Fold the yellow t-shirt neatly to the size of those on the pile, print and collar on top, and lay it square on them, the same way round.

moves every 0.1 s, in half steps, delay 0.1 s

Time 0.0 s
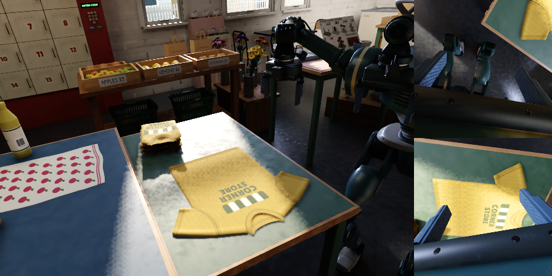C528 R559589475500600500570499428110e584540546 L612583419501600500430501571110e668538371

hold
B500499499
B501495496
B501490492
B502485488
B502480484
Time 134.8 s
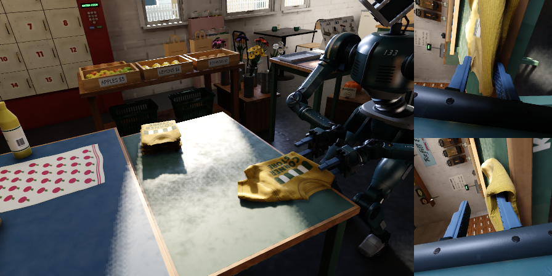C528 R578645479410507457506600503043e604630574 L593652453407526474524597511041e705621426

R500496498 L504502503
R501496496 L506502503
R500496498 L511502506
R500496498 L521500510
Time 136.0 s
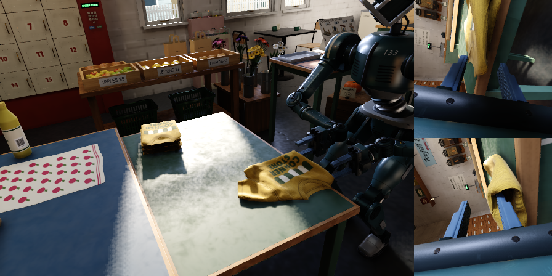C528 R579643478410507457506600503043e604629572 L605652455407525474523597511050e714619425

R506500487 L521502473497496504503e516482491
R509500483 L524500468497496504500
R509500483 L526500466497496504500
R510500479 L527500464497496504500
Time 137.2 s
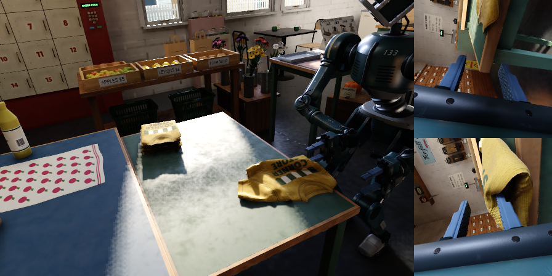C528 R585643465410507457506600503043e610629560 L621653433409517463515599507058e727606421

R512500476500500500503 L517502462498494502500
R512500476 L516500464498494502500
R512500478 L514500466498494502500
R510500477e508492477 L511500473
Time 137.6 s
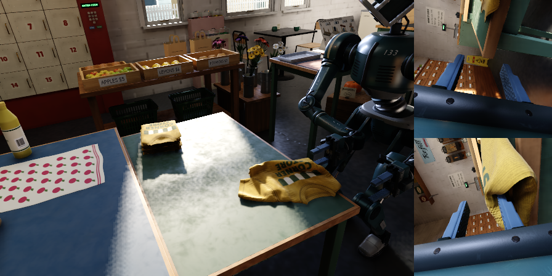C528 R587643460410507457506600503046e614629555 L625653424410515459513599506059e730602420

R510500477e510490477 L507500483500498500500
R512500478 L504500490500498500500
R512500478
R510500477
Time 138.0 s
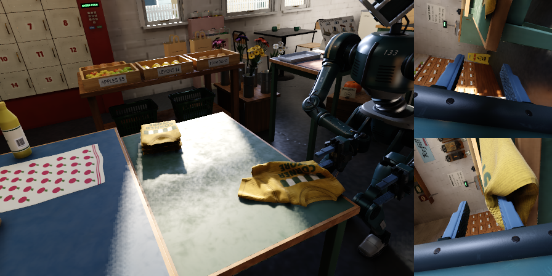C528 R590643455410507457506600503046e617627550 L626653421411514457513599506059e731600420

R507500481
R507500483
R507500485
R506500489
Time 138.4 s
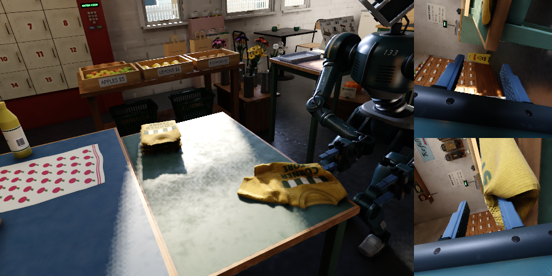C528 R592642450410507457506600503046e620626546 L626653421411514457513599506059e731601420

R505500493
hold
hold
hold
L500496500500500498500
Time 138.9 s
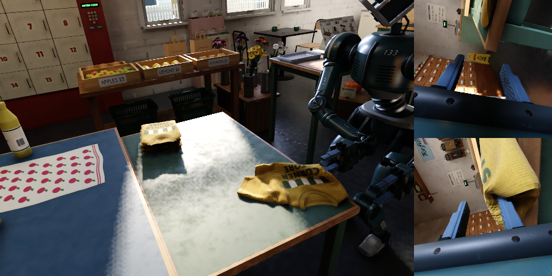C528 R593642449410507457506600503046e622626544 L626653421411514457513599506059e731601420

L498490500503500494500
L496484497504500490500
L496480497506500487497
L496476497509500483500
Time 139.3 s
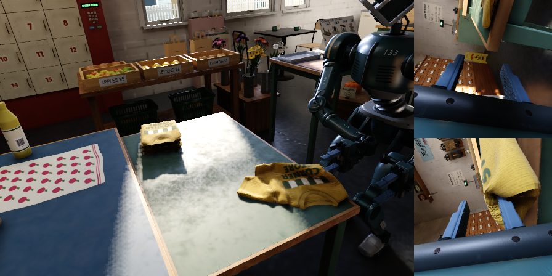C528 R593642449410507457506600503046e622626544 L626651421412519457517598508059e731598419

L492472497509500481500
L490470496510500477500
L490468496512498476500
L490468496512498476500
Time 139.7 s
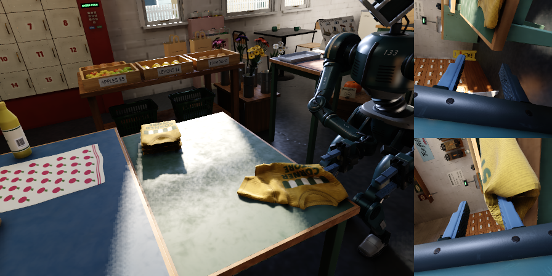C528 R592642449410507457506600503046e622626544 L625645420415534459531594515056e732590417

L488472498512500476496
L486474498512500476500
L488478498512500476500
L488480498512500476500
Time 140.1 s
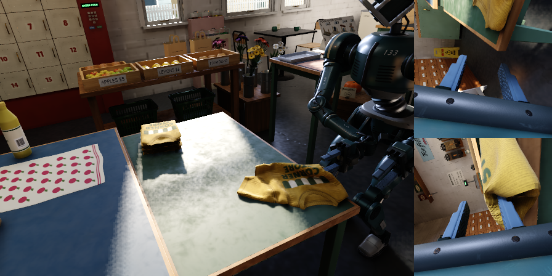C528 R592642449410507457506600503046e622626544 L622639420424553462548585523052e731586416

L486482498513500474496
L484482499513500474500
L484484501512500476500
L482486501512498476500
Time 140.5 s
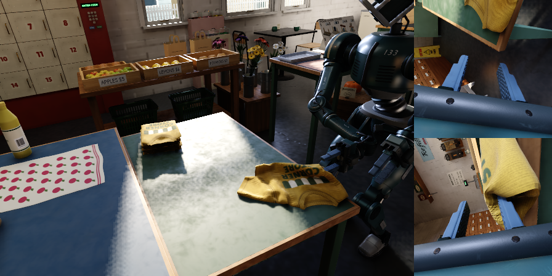C528 R592642449410507457506600503046e622626544 L619634419435570468563572530048e726587415

L479486502515498474500
L477486504515500474500
L475486504512500476496e436508495
L473486503512500476500
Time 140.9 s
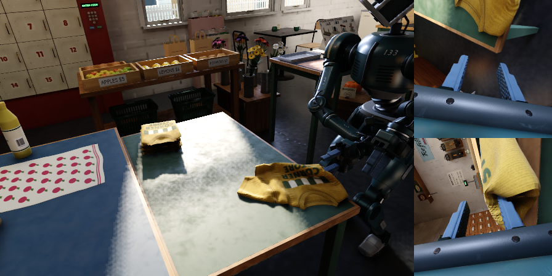C528 R592642449410507457506600503046e622626544 L614631420450583476575555536048e714591413

L473486503512500476495
L471488505512500476500
L469490505510500475500
L469492505510498477500
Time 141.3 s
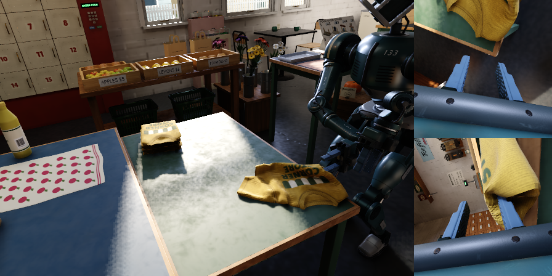C528 R593642449410507457506600503046e621626544 L608628421467593484584537540043e698592414

L473494505510498479500
L477496504509500483500
L481496505506500487497
L485498503504500490497
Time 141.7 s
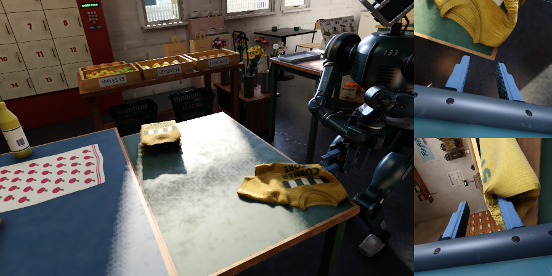C528 R592642449410507457506600503046e621626544 L602626422482598491588520543043e684592416

L489498502503500492500
L494498501
hold
hold
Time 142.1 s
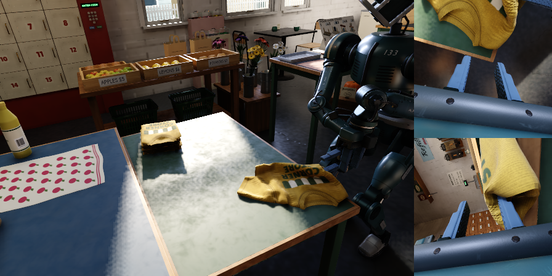C528 R592642449410507457506600503046e621626544 L599626422488599494589513543040e678591418

hold
hold
L500502498
hold
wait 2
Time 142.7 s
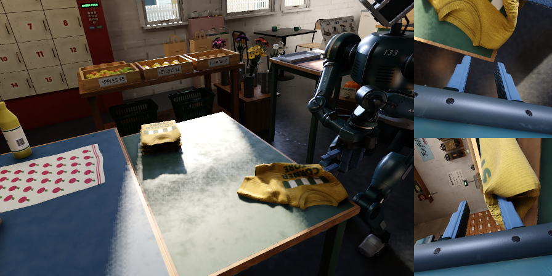C528 R592642449410507457506600503046e621626544 L600626422488599494589514543040e678591418

L502506500500502500500
L502514502500506498500
L503522505501510496500
L503530509501512496500
L505534509501514494500
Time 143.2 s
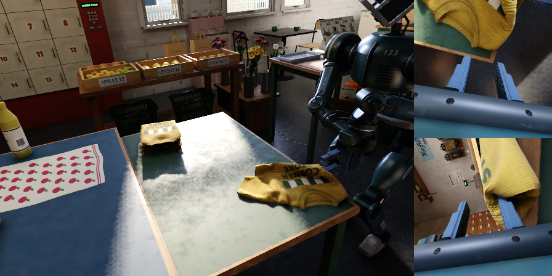C528 R592642449410507457506600503046e621626544 L600629423489599495591512539040e679592418

L505536509501516494500
L505536509503514494500
L507536509503514494500
L507536509501516496500
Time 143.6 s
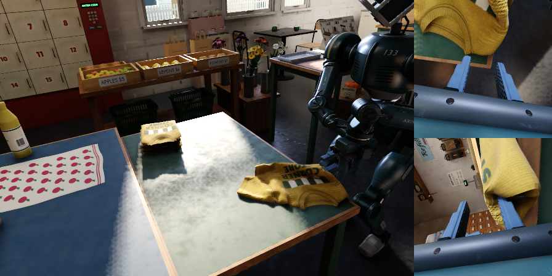C528 R592642449410507457506600503046e621626544 L601636425493600497595508529040e679595419

L505536509501516496500
L505536509501514494500
L505534509501514494500
L505532509501514494500
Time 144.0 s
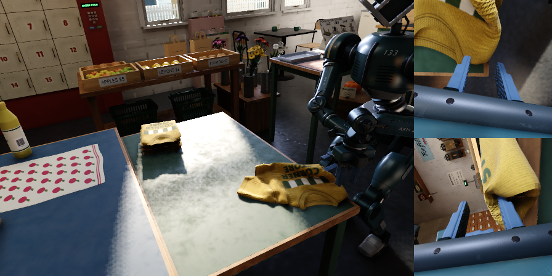C528 R592642449410507457506600503046e621626544 L602644427496600499598504518040e679598420

L505532507501514496500
L505526505501510496500
L504516503500506498500
L502508502
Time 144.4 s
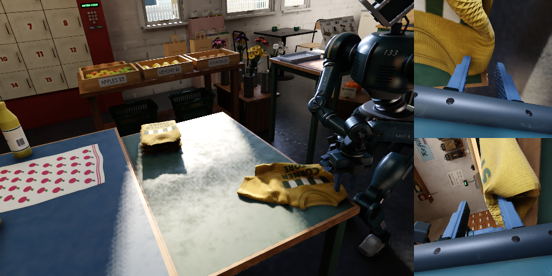C528 R592642449410507457506600503046e621626544 L603651428500600500600500508040e678600421

hold
hold
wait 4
L500504500
hold
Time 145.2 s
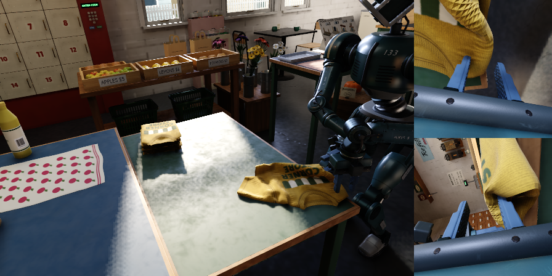C528 R592642449410507457506600503046e621626544 L604652429500600500600500507040e678600421

L500506500
hold
L500504500
L500504500
